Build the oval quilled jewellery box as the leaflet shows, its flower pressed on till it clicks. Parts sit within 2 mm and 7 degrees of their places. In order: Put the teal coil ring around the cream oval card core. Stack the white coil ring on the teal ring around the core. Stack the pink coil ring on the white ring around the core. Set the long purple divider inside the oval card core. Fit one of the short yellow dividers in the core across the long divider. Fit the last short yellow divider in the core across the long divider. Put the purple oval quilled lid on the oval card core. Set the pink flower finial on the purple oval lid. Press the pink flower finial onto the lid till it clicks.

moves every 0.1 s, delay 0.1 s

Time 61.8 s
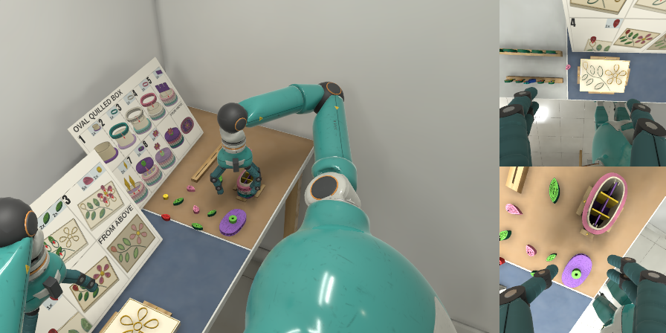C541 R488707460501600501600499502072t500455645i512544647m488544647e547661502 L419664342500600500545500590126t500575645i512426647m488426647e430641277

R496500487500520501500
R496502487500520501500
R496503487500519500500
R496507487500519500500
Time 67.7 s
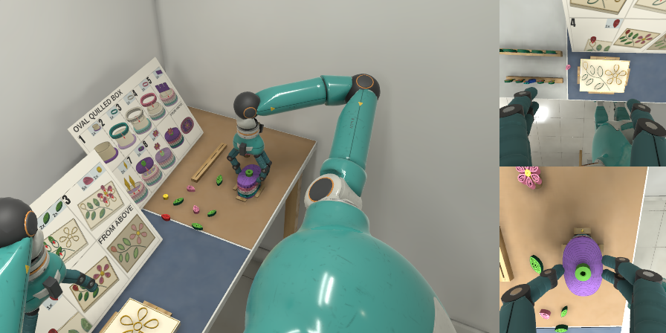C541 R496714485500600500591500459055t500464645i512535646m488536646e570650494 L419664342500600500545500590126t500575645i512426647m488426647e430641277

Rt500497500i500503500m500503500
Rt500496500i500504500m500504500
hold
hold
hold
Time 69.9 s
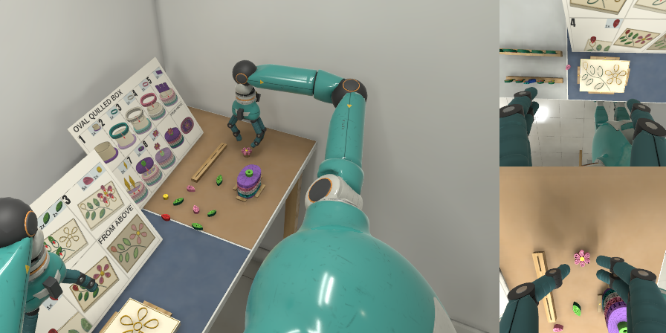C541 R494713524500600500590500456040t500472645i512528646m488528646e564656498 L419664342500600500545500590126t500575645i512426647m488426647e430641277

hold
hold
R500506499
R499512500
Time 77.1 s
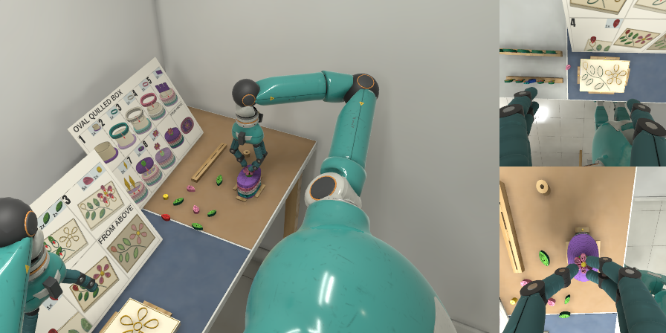C541 R496705486501600500591499459009t500486645i512512647m488511647e570651494 L419664342500600500545500590126t500575645i512426647m488426647e430641277

Rt500505500i500495500m500495500
Rt500504500i500495500m500495500
Rt500504500i500495500
Rt500501500i500499500m500499500
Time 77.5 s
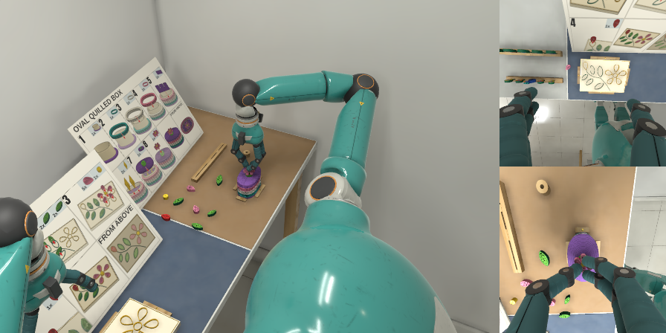C541 R496705486501600500591499459000t500491645i512506647m488506647e570651494 L419664342500600500545500590126t500575645i512426647m488426647e430641277

R500502500t500504498i500496498m500497498
R500505500t500508497i500494497m500494497
R500506500t500510495i500492496m500492496
R500506500t500507497i500494498m500494498
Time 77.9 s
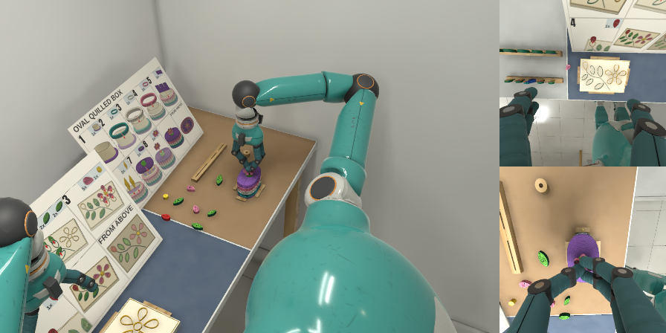C541 R496707486501600500591499459000t500495644i512503646m488503646e570651494 L419664342500600500545500590126t500575645i512426647m488426647e430641277

R500506500t500502499i500498499m500498499
R500508500t500505497i500495498m500495498
R500510501500500500500t500507497i500494498m500494498
R501512501
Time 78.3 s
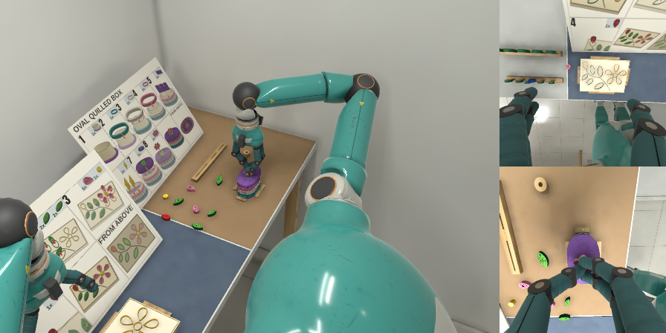C541 R496707486500600500591500459000t500495644i512502645m488502645e570650494 L419664341500600501545499590126t500575645i512426647m488426647e430641277

R500501501
R500501501
hold
Rm500494497
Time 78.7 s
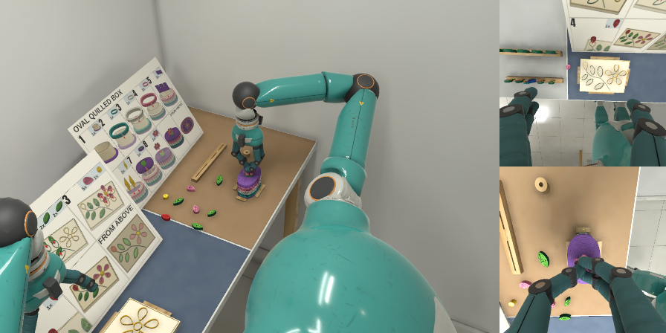C541 R496707486500600500591500459000t500495644i512502646m488502646e570650494 L419664342500600500545500590126t500575645i512426647m488426647e430641277

hold
hold
R501495500
R501487500
R500476500t500508496i500494497
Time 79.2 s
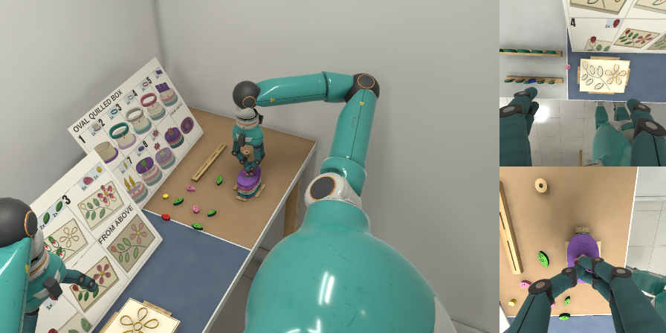C541 R496705486500600500591500459000t500495644i512502646m488502645e570650494 L419664342500600500545500590126t500575645i512426647m488426647e430641277

R500468499
R500465499t500500498i500502499m500502499
R500467500t500486501i500516501m500516501
R500475500t500477502i500523501m500523501
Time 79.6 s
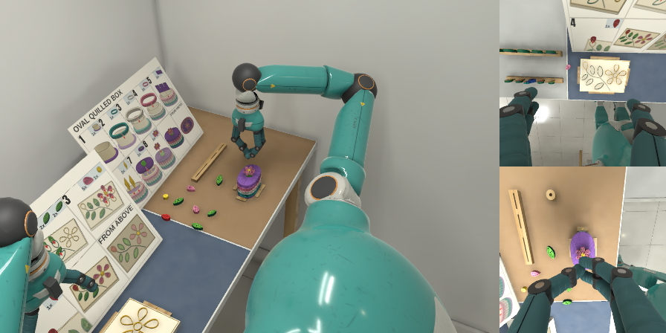C541 R496690486500600500591500459000t500492643i512506645m488506645e568651495 L419664342500600500545500590126t500575645i512426647m488426647e430641277

R500485500t500479502i500522501m500522501
R501493500
Rt500495500
R500500500
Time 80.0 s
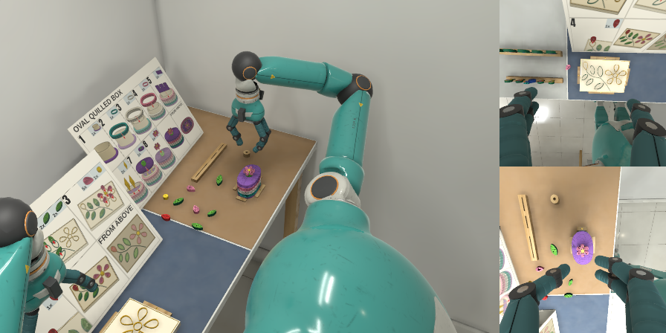C541 R496686486500600500591500459039t500472646i512527646m488527646e566651496 L419664342500600500545500590126t500575645i512426647m488426647e430641277

hold
hold
hold
hold
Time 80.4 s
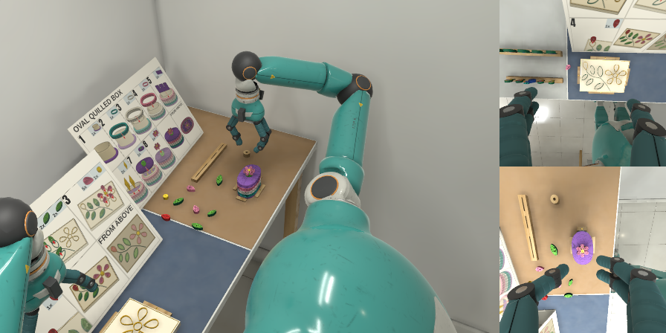C541 R496686486500600500591500459040t500471646i512528646m488528646e566651496 L419664342500600500545500590126t500575645i512426647m488426647e430641277

hold
hold
hold
hold
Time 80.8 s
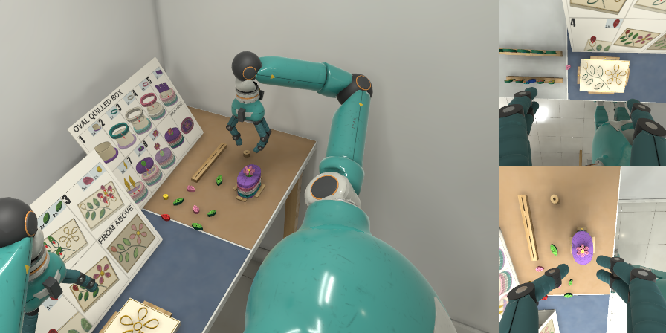C541 R496686486500600500591500459040t500471646i512528646m488528646e566651496 L419664342500600500545500590126t500575645i512426647m488426647e430641277

done
